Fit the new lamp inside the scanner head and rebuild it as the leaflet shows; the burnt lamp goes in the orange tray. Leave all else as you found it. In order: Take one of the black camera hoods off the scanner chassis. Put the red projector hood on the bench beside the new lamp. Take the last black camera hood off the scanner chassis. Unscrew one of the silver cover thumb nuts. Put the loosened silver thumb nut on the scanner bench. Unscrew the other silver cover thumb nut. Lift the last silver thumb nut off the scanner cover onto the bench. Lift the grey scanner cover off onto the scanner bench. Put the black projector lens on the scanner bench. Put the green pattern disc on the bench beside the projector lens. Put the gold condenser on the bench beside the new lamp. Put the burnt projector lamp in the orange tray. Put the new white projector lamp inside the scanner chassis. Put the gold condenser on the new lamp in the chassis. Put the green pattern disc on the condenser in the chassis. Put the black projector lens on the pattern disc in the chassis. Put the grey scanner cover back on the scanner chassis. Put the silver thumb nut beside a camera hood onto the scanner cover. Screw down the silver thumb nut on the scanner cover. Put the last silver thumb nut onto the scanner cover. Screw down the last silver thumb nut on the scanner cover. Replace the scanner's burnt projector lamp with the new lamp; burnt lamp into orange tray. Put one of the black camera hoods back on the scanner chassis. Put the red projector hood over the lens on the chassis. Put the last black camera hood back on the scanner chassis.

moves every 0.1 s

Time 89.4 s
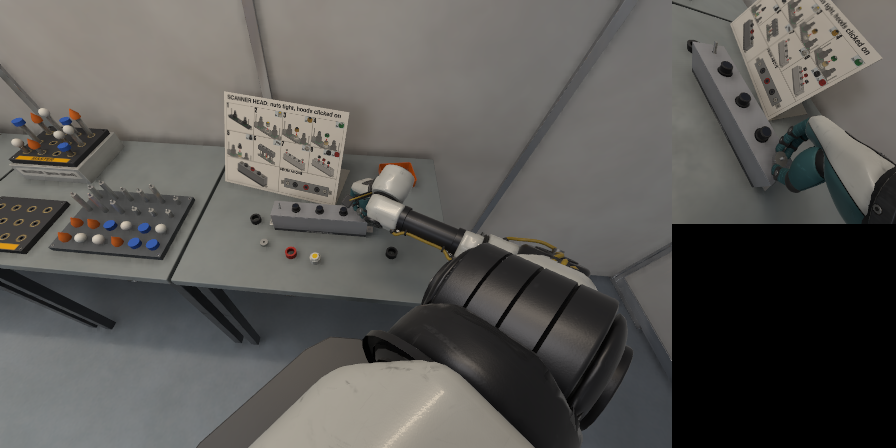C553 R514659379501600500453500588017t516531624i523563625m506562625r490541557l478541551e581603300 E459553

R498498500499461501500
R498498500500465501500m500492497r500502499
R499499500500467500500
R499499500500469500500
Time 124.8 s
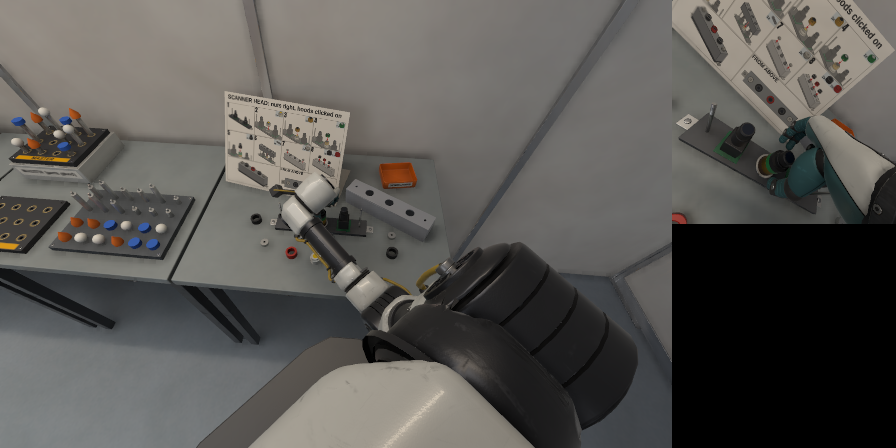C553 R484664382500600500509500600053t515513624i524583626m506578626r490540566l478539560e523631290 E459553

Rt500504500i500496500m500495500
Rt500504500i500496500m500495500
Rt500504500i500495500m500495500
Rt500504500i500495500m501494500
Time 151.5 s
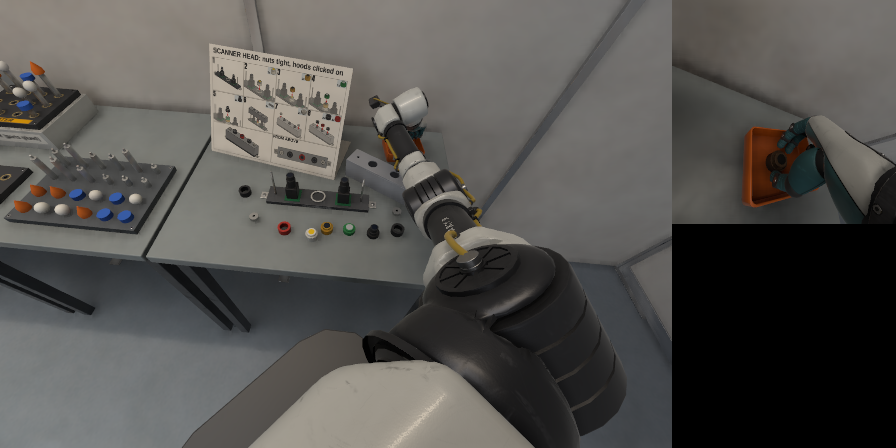C555 R553647433500600500543500590035t515522624i524572625m506572625r490540565l478540557e544598329 E459553

R500469497r500500502
R499472497l500500502
R500483497
R499492498
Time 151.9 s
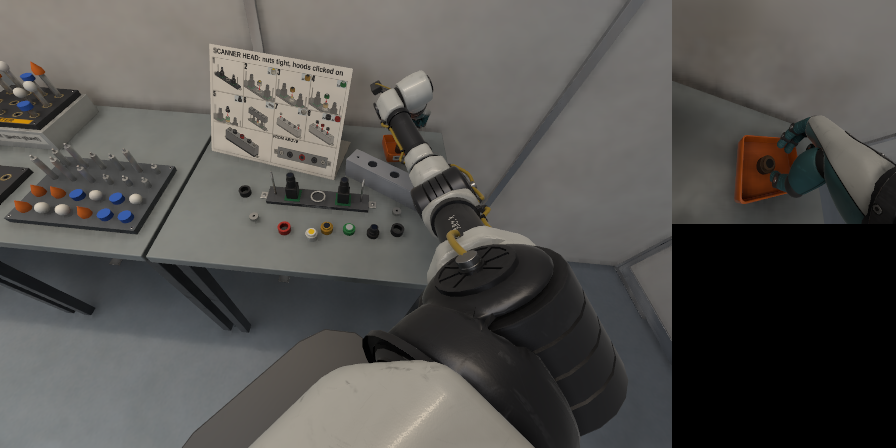C555 R552638433500600500543500590035t515522624i524572625m507572626r490540566l478540559e547596329 E459553

R500498498
hold
Rl501499501
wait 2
R501497498
hold
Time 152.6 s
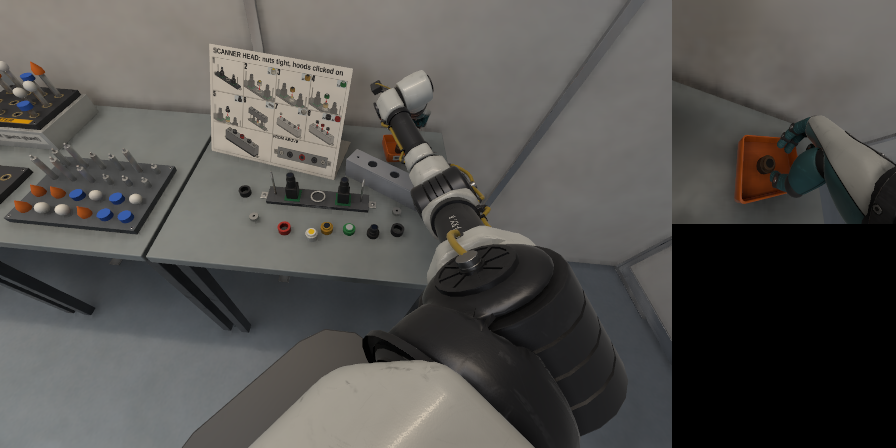C555 R552638433500600500543500590035t515522624i524572625m507572626r490540566l479539560e547596329 E459553

hold
hold
R500496498
R500490499e497490502
R500481499e496481502
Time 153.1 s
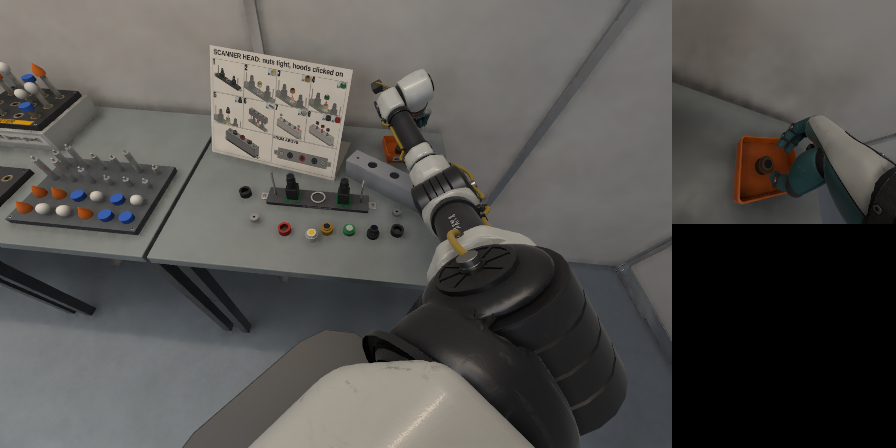C555 R552637433500600500543500590035t515522624i524572625m507572626r490540566l479539560e547597329 E459553

R499473498e496475501
R499471497e497474501
R500474497e497475501
R500479498e496476501
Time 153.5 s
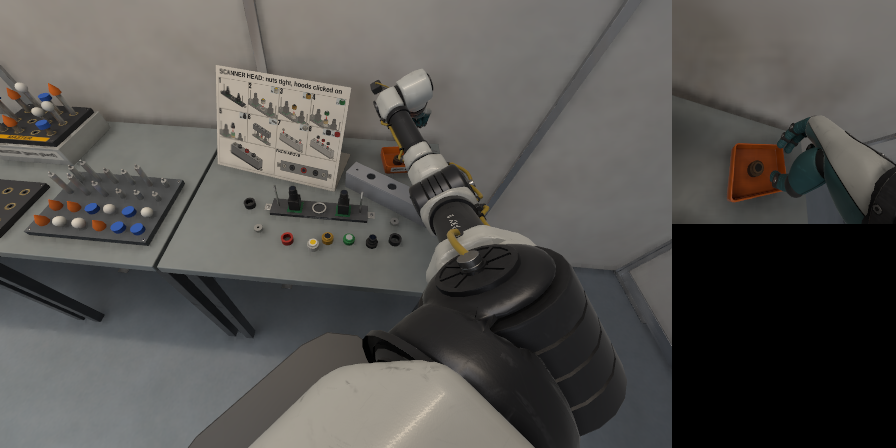C554 R551636435500600500543500590035t515522624i524572625m507572626r490540566l479539560e545596331 E459553

R499480498e496476501
R499479498e496475501
R500476498e496474501
R500477498e496475501
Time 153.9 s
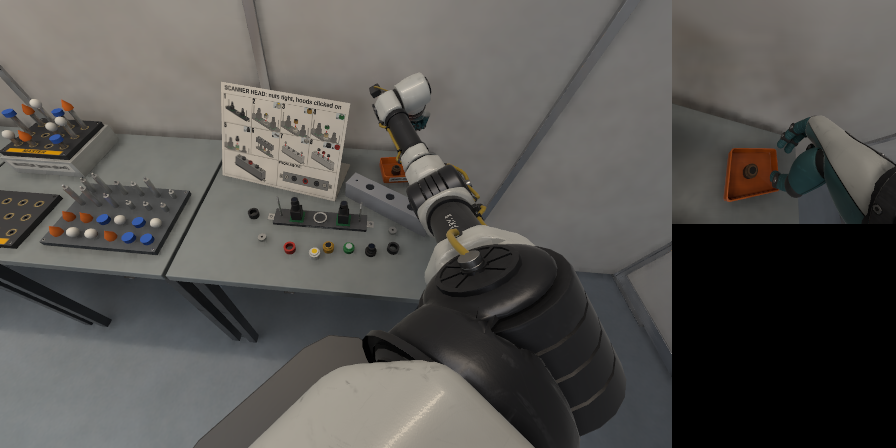C553 R550637436500600500543500590035t515522624i524572625m507572626r490540566l479539560e543596332 E459553

R500483497e496477501
R500490497e496484501
hold
hold
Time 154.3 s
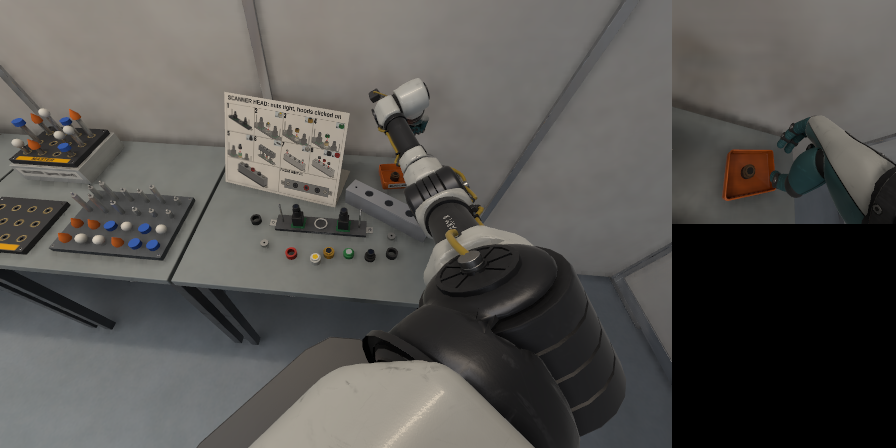C553 R549640436500600500543500590035t515522624i524572625m507572626r490540566l479539560e541595332 E459553

hold
hold
R499496497
R491496488500497500500
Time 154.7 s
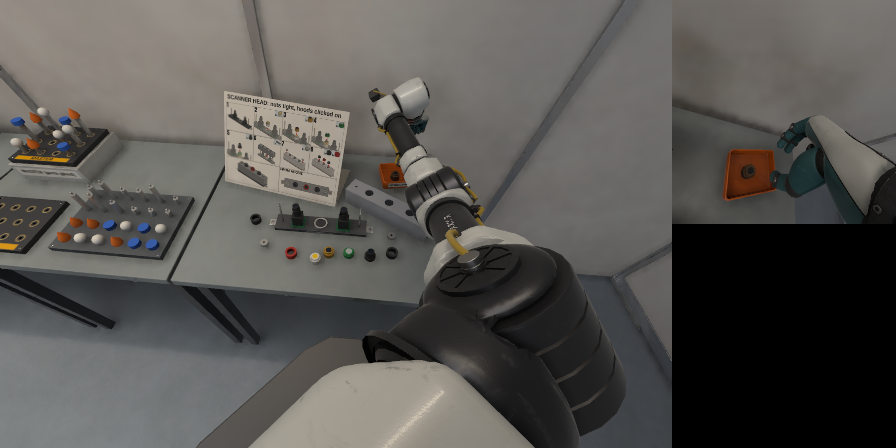C553 R549639435500600500543500590035t515522624i524572625m507572626r490540566l479539560e542595332 E459553

R483497477500494500500
R475499467500492500500
R470501460500489500500
R467503457500487500500
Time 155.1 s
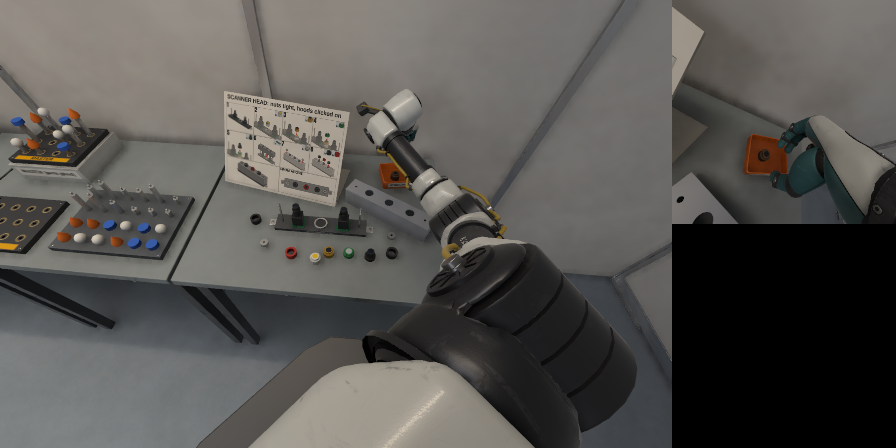C553 R538640422501600501530499595035t515522624i524572625m507572626r490540566l479539560e554603323 E459553

R465505456499486501500
R465506457499485501500
R465506457499485500500
R465506457499484500500
